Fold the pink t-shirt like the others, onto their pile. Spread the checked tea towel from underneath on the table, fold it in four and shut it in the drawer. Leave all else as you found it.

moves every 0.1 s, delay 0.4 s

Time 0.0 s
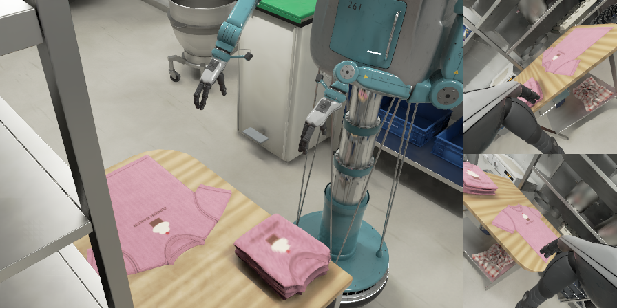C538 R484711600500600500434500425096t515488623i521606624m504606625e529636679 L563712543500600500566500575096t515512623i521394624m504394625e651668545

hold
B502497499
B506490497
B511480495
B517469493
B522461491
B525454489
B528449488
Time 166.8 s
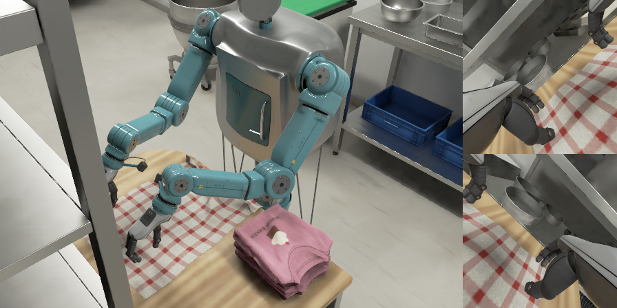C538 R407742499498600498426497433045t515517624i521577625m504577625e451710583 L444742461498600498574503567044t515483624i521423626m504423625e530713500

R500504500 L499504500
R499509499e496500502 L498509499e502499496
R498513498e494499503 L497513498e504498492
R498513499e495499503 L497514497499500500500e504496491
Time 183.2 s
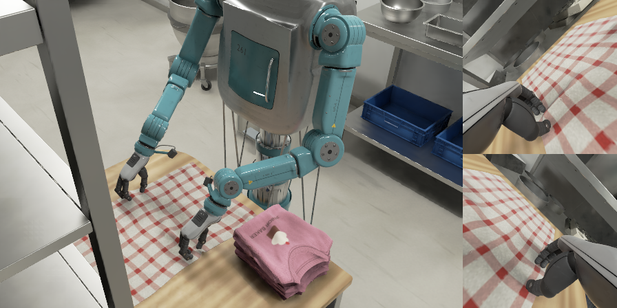C538 R424754529498600499426497433035t515523624i521570625m504574625e460694616 L475755472497600498574503567020t516468622i521435624m504430624e563695511

R500505502t501509498i500493498m500496499 Lt500507502i501496501m500498501
Rt500499500i500499500m500500501 Lt500506502i501498501m500500501
Rt500498500i500502500m500501500 Lt500507502
Rt500501500i500501500m500500501
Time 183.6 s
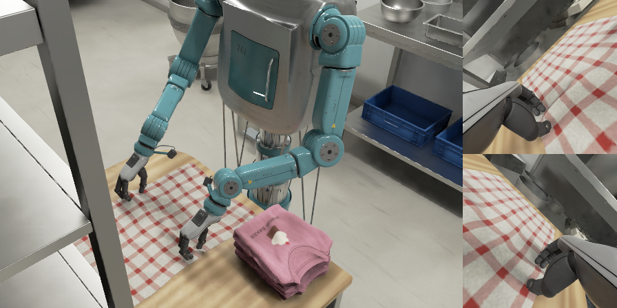C538 R424754529498600498426497433034t515523624i521571626m504573625e460694616 L475755472497600498574503567022t516469623i521434624m504432625e562695512

Rt501506499i500496499m500498499 Lt500508502
Rt501510498i500493499m500496499 L502505501t500507502i500501500m500501500
Rt502517495i500489497m500494498 Lt500502501i499502500
R500504500t501517495i499489497m500494498 Lt500496499i499505499m500503499
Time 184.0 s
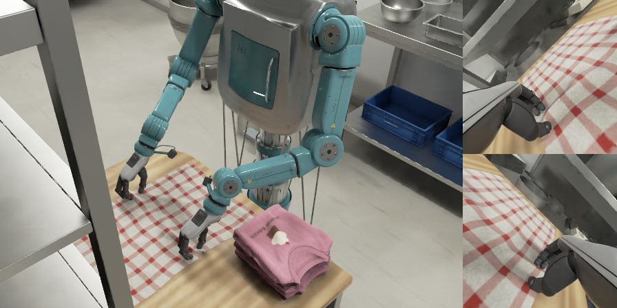C538 R424755529498600498426497433027t515527623i521567625m504571625e460694616 L475755472498600498574503567024t515471623i521431625m504431625e562695512

R500504500t501511497i499493498m500495499 Lt501493498i499506499m500504499
Rt500503500i500497500 L502505501t501495499i500504499m500503499
R500504500t500498502i500500501m500500502 Lt500498500i500501500m500501500
Rt499495502i500501501m500501502
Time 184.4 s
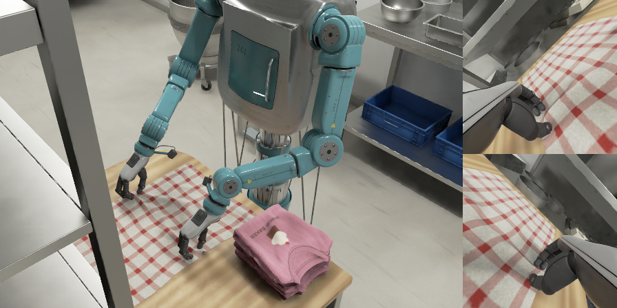C538 R424755529498600498426497433015t516535622i521561623m504568624e460694616 L475754472498600498574503567025t515472624i521432625m504432625e562695512

Rt499495503i500502502 Lt500502501i500498501
R500505501t499494503i500503502
Rt499494503 Lt500498500i500502500m500502500
Rt499491502i501505501
Rt499489502i501507501m500502501 L501505500
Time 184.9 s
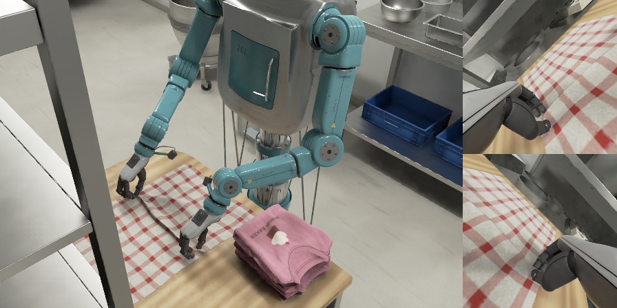C538 R424755529497600498426497433004t516541621i520557623m504562623e460694616 L475755472498600498574503567017t515467623i521436625m504435625e563695512

R501505502t499489502 Lt500499500
Rt499488503i500506502m500503502 Lt500501500i500499500
Rt500491503
Rt500496502i500501501m500501501 Lt500497500i500502500m500502500
R500506502t501503500i500497499m500499500 L501504500t501493499i500504499m500503500
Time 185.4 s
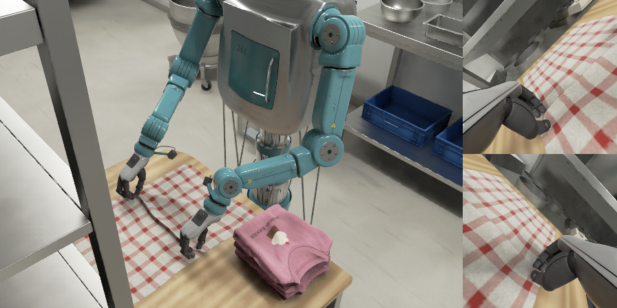C538 R424755529497600498426496433008t516539622i521560624m504563624e460694616 L475755472498600498574503567015t515467623i521437625m504436625e563695512

R500506502t501507498i500493498m500497499 Lt501491498i500506498m500503499
R500505502t501505499i500495498 Lm500503499
Rt501508498i500494498m500496499 L500504500t501493498i500505499m500503499
Rt501508497i500495498m500497499 L500504500t500494498m500503500
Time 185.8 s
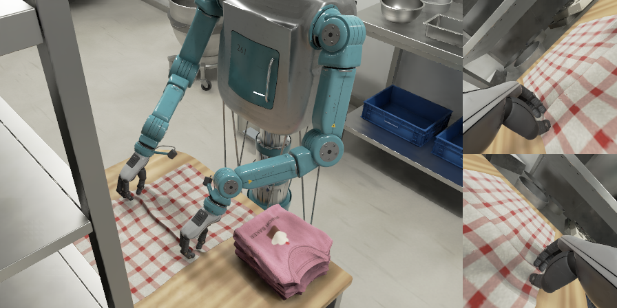C538 R424755529497600498426497433015t515534623i521565626m504564625e460694616 L475755472498600498574503567015t515467623i521437625m504437625e563695512

R500504501t501507498 L501504501
Rm500498500 L501505501i500503499m500502500
R500504501t500503499i499498500m500499500 Lt500497499i500502499
R500505501t500502499 Lt500499500i500500501
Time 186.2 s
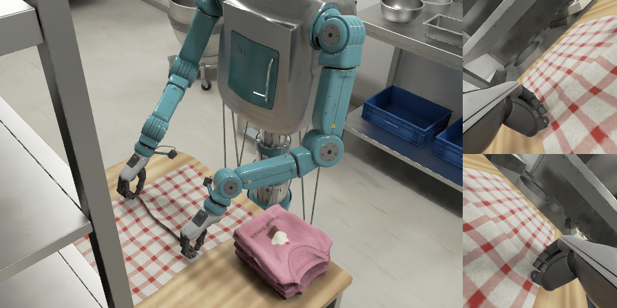C538 R424755529498600498426497433005t516540622i521558624m504561624e460694616 L475755472498600498574503567003t516460622i521443623m504440624e563695512

Rt500501500i500499500m500499501 Lt500501501i500499501m500500501
Rt500500501m500500501 Lt500502501i500498501m500499501
Rt501507498i500495499m500498500 Lt501494498i500503499m500502500
Rt502516493i499489496m500494498 Lt502485494i500509496m500505498
Rt502518492i499488495m500493498 L501505501t502481492i500513495m500507498
R500505501i499488495 Lt502481492m500506498
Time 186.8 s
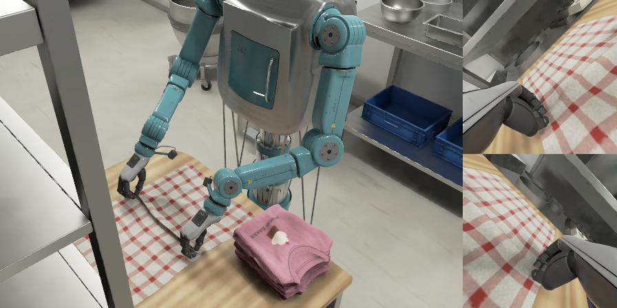C538 R424755529497600498426496433001t516542622i521557623m504559624e460694616 L475755472497600497574504567002t516460622i521444624m504442624e562695512

Rt503518492i500487495
Rm501494498 Lt502481491i498513495m500505498
Rt503519492 Li498514495
Ri499487495m501493498 Lt502480491
Rt502519491 Lm501505498
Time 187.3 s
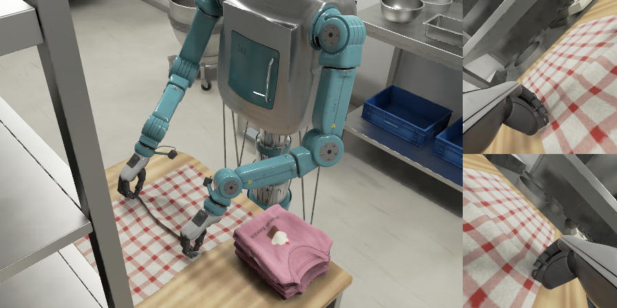C538 R424755529497600498426497433000t515543622i521556624m504558624e460694616 L475755472497600497574504567000t517458622i522444624m504445623e563695512

Rt502520491i498486494m500493497 Li500515494
Rm500493497 Lm501506498
R500504501 L502504500t502479491
R500501502 L501501501
R499497502 L501497501
R499492501 L501492500i498516494
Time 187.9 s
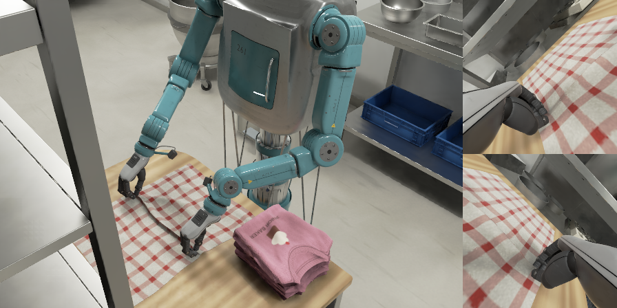C538 R424755529497600498426496433000t515543622i521556624m505557624e460694616 L475755472497600497574504567000t516458622i521444624m505446624e562695512

R499488500m500493497 L501488499t502478490m500506497
R500487500 L501487499
R499487500500500499500 L500487499i497516493m500506497
R499486500i500485494 L500487498
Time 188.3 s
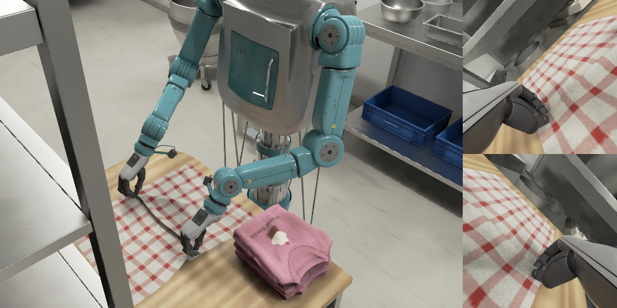C538 R424754529498600499426497433000t515543622i520557624m505557624e460694617 L475754472498600498574503567000t517458623i522444624m505447624e563695512

R499485500 L500485499501501499500
R499485500 L500484499
R499484500 L500484499
R499484500 L500484499
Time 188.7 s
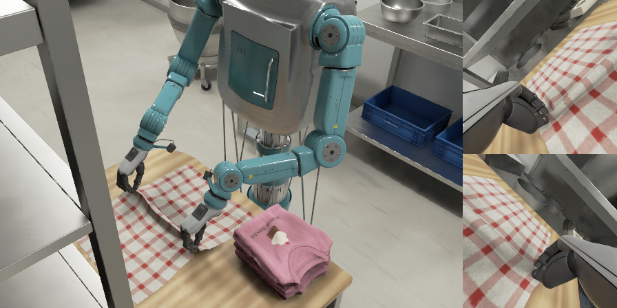C538 R423749529498600498426498433000t515543622i520557624m504557624e459694618 L475748472498600498574503567000t516457623i523444625m505447624e564695511

R499483500 L500483499
R499482499 L499483499499500500500
R499482499 L499483499
R498482499 L499482499
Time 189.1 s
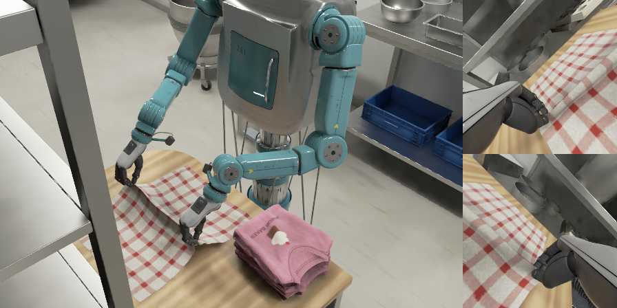C538 R423742529498600498426498433000t515543622i519557624m504557624e457693618 L475742472499600499574502567000t516457623i523444625m504447624e564694509

R498481499500500501500 L499481499500500501500
R499481499 L498481498
R499482499 L498481498
R498481498499500500500 L498481498
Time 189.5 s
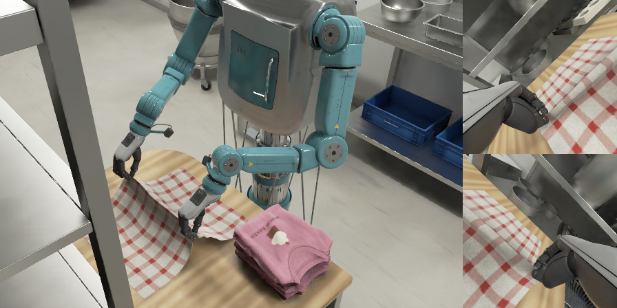C538 R423734529498600498426498433000t515543622i519557624m504556624e456692618 L475734471499600498574502567000t516457623i523444625m504447624e564694508

R497481498 L498481498499500500500
R497481499e492495497 L498481498
R498481499500500501500e492495497 L498482498500500501500
R498482498e494495496 L498482498500500501500
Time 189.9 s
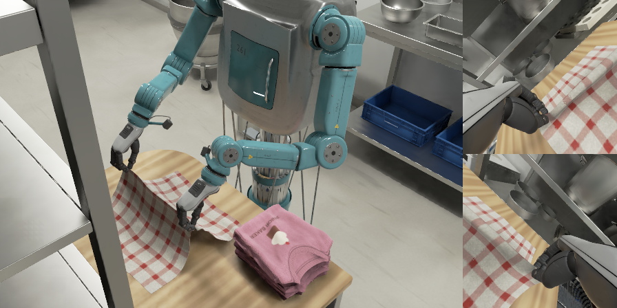C538 R422726528498600498426497433000t515543622i519557624m504556624e454691617 L474726471498600498574503567000t516457623i523444625m504447624e563693506

R498482498499500501500 L498482498499500501500
R497482498 L498482498
R497483498499500501500 L497482497499500501500
R497483497499500502500 L497483497498500501500
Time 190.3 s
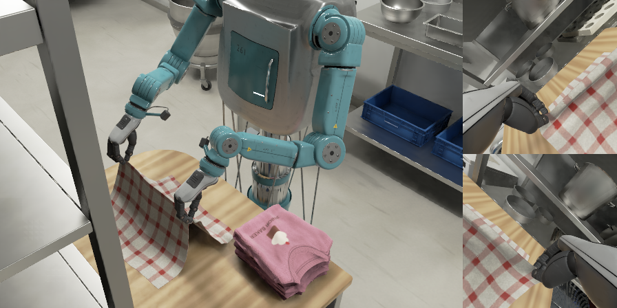C538 R421718528497600497426496433000t515543622i519557624m504556624e451689616 L473718470497600497574504567000t516457623i523444625m504447624e562691504

R497483497 L497483497498500501500
R496483497499500501500 L497483497499500502500
R496484497499500501500 L497485497499500502500
R496485497499500501500i501485494 L496486497
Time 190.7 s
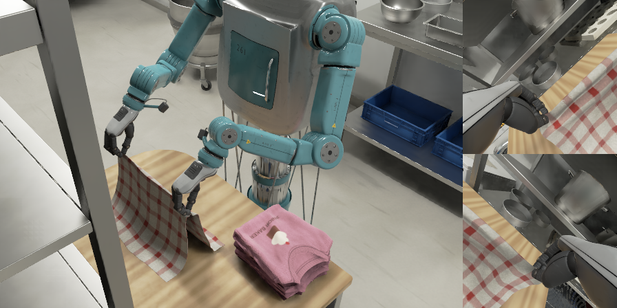C538 R420710527495600495426493433000t515543622i519556624m504555624e450688614 L472710469495600496574506567000t516457623i523444625m504447624e560690502

R497486497499501501500 L496485497499500501500
R497487497499500501500t503520491 L497486497499500501500
R497487497499500502500m500494498 L497487497499500501500m500506497
R497488498499500501500 L497488497499500501500
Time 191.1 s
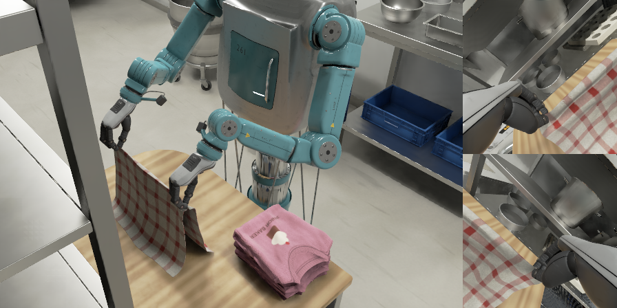C538 R419703525493600494426491433000t515543622i519556624m504555624e448686612 L471703468493600494574509567000t516458623i523444625m504447624e558688500

R497489498499500501500t502521490 L497489497
R497490497499500501500i498484493 L497490497499500501500
R497491498m501494497 L498491498
R498495499 L499495499
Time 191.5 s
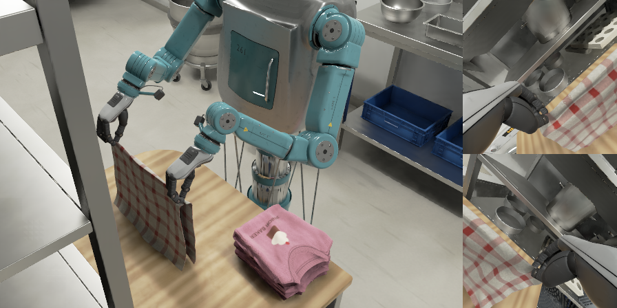C538 R417698524491599493426489434000t516543622i522556624m504555624e446684610 L469697466492599492574511567000t516458623i523444625m504447624e555686498

Ri496485494
hold
hold
hold
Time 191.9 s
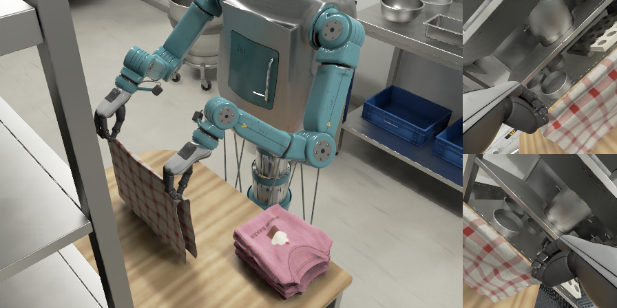C538 R416694523491599491426487434000t516544622i524555624m504555624e445682608 L468693465490599491574513566000t516458623i523444625m504447624e553685497

Rm500493497
Ri499484493
hold
Rt503522490
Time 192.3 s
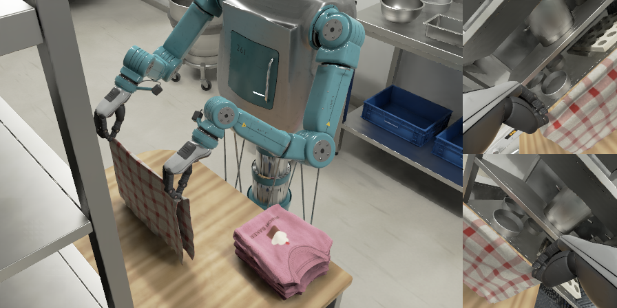C538 R416694523491599491426487434000t515544622i521555625m505555624e445682608 L468693465490599491574513566000t516458623i523444625m504447624e553685497

hold
hold
hold
hold
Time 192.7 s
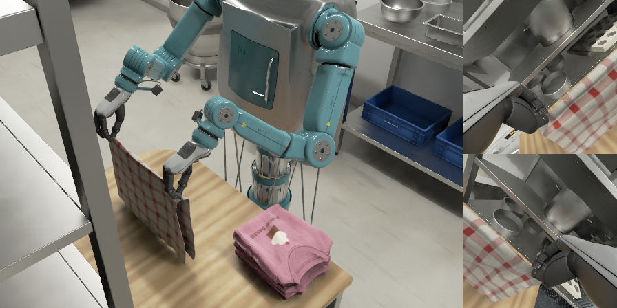C538 R416694523491599491426487434000t516543623i523555625m505554624e445682608 L468693465490599491574513566000t516458623i523444625m504447624e553685497

hold
hold
hold
hold
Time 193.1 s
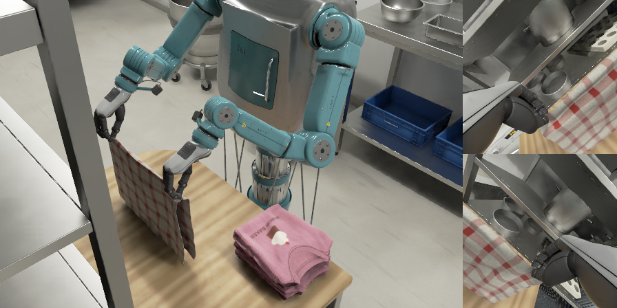C538 R416694523491599492426487434000t516544623i523555625m505554624e445682608 L468693465491599491574513566000t516458623i523444625m504447624e553685497

hold
hold
hold
hold
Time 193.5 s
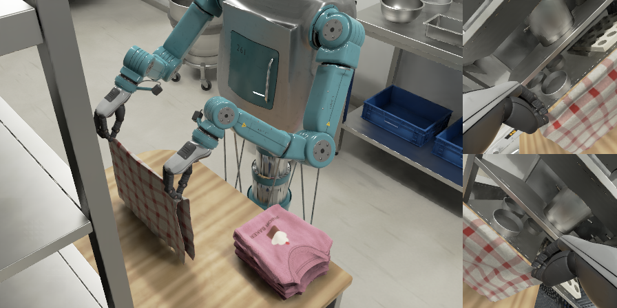C538 R416694523491599492426487434000t516544623i523555625m505554624e445682608 L468693465491599491574513566000t516458623i523444625m504447624e553685497

L500501499
R497503497 L497503496
R494505494499500501500 L493505494
R493507493 L492507494499500501500
R494508495 L494508495
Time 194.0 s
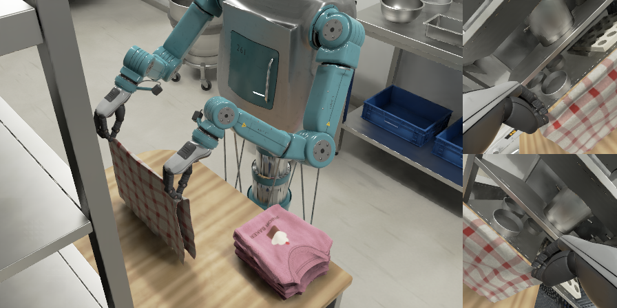C538 R416694523491599492426487434000t516544623i523555625m505554624e445682608 L468693465491599491574513566000t516458623i523444625m504447624e553685497

R497508497 L497509497
R499508499 L499509500
R503510503 L503510503
R506511506 L506510506e511505502
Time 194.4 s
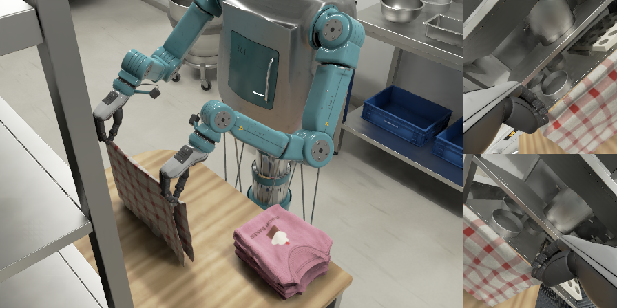C538 R414696521490599491426486434000t516544623i523555625m505554624e445682607 L466695463490599491573513567000t516458623i523444625m504447624e552685497

R509511508 L509511508
R510511509 L511511509
R511511510 L511511509
R510511509 L510511509
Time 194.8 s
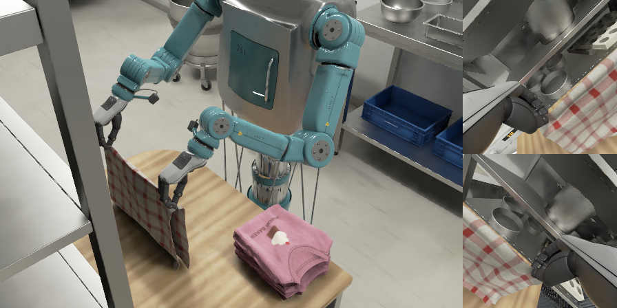C538 R413699520490599491426486434000t516544623i523555625m505554624e446683608 L465699463490599491573514566000t516458623i523444625m504447624e553686498

R510511509499500501500 L510511509
R510512510e504506515 L511511509
R511512510 L511511510499500501500
R511511510 L511511510
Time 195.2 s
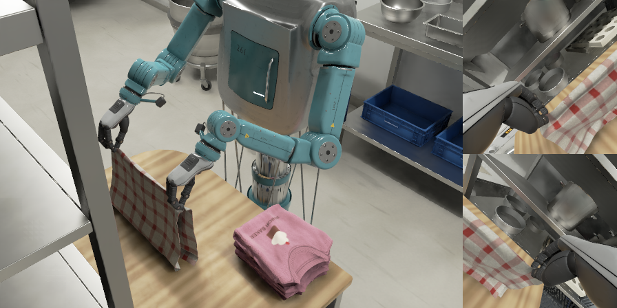C538 R418704524490599491426486434000t516544623i523555625m505554624e449687613 L469704467490599490573514566000t516458623i523444625m504447624e558688500

R511511511 L512512510
R512511511 L512512510
R512512511 L512512511
R512513511500500501500 L512513511
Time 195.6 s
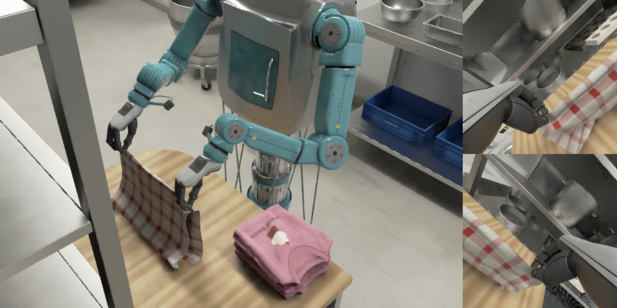C538 R422709528489599490427485434000t516544623i524555625m505554624e451689618 L474709471489599490573515566000t516458623i523444625m504447624e564691503

R512513511 L512513510499500500500
R511513510499500501500 L512513510499500501500
R511513510 L512513511
R512514511 L512513511
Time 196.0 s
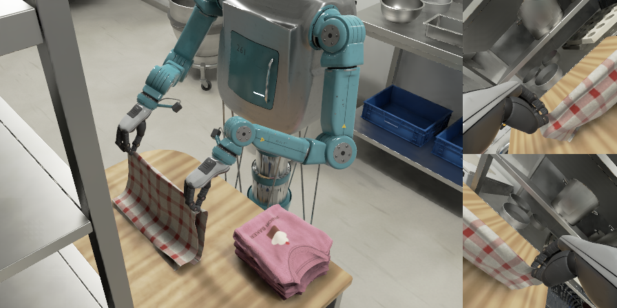C538 R427714533489599490427485434000t516544623i524555625m505554624e454692624 L479714475489599490573515566000t516458623i523444625m504447624e571694507

R512514511499500501500 L512514510499500501500
R510513510 L511513509
R506508506 L507508506
R502503502
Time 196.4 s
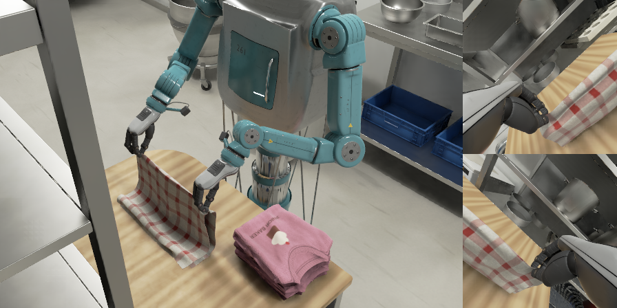C538 R432719537487599489427483434000t516544623i524555625m505554624e458694630 L484719480488599489573517566000t516458623i523444625m504447624e578695511

hold
hold
hold
R505506504 L505506504
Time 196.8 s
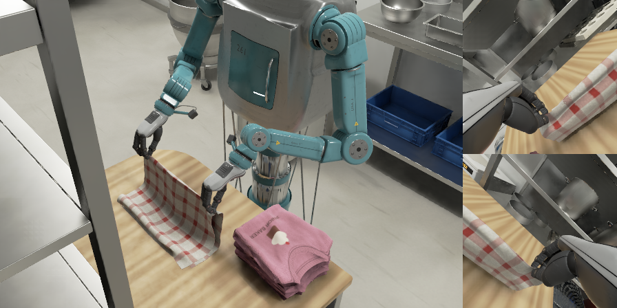C538 R436724541486598488427481434000t516544623i524555625m505554624e462696635 L488724484487598488573518566000t516458623i523444625m504447624e583696515

R509512508 L509512508499500501500
R512514511499500501500 L512514510
R512513511 L512513511
R511514511499500501500 L511514510499500501500
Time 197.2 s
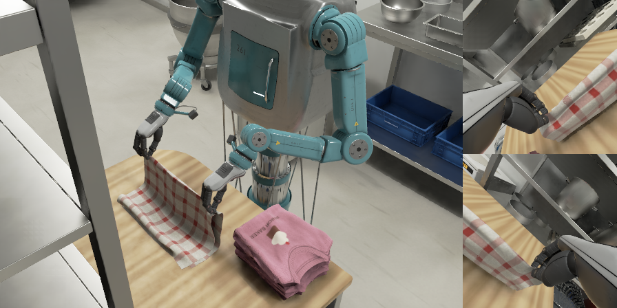C538 R436724541486598488427482434000t516544623i524555625m505554624e462696635 L488724484487598488573518566000t516458623i523444625m504447624e583696515

R511514510 L511514510
R511513510499500501500e506499513 L512513510
R511513510 L512513510499500501500
R511513511499500501500 L511513510
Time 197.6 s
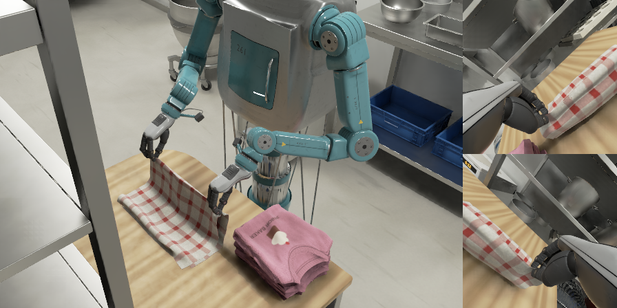C538 R441730545485598487427480435000t516544623i524555625m505554624e466697640 L492729488486598487573519566000t516458623i523444625m504447624e589696520

R511513510 L511512510499500501500e513497508
R511512510499500501500 L511512509499500501500
R510512510499500501500 L511512509499500501500
R510511510499500501500 L511511509499500501500
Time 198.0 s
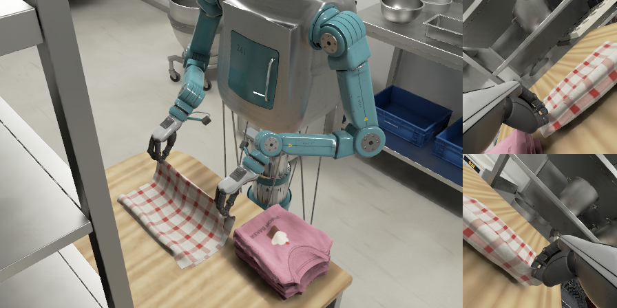C538 R445735549484598486427479435000t516544623i524555625m505554624e469697646 L497735492485598486573521566000t516458623i523444625m504447624e595696525

R510511509499500501500 L510511509499500501500
R510511509499500501500 L510511509499500501500
R509511508 L510511508499500501500
R508510508500500501500 L509510508499500501500
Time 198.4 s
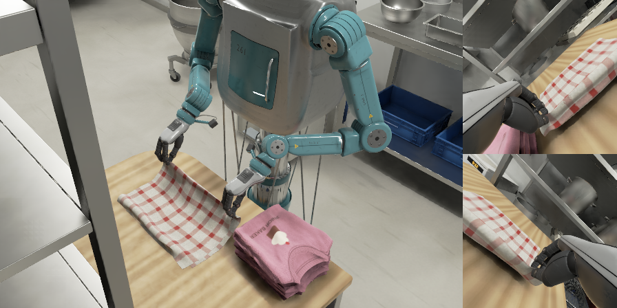C538 R450741553483597484428477435000t516544623i524555625m505554624e474696651 L502740496483597485572523565000t516458623i523444625m504447624e600695529

R508509508499500502500 L508510507499500501500
R508509507 L508509507
R508509507 L508509507
R507509507 L508508507499500501500
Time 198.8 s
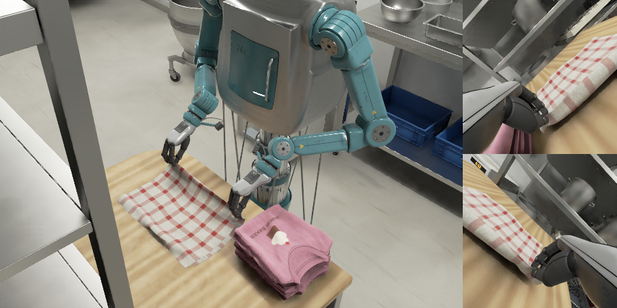C538 R454745557482597483428475435000t516544623i524555625m505554624e478696654 L506745500481597483572525565000t516458623i523444625m504447624e604693534

R507508506 L507508506
R506508506500500501500 L506508505
R505507505499500501500 L506507504
R503504503 L504504503
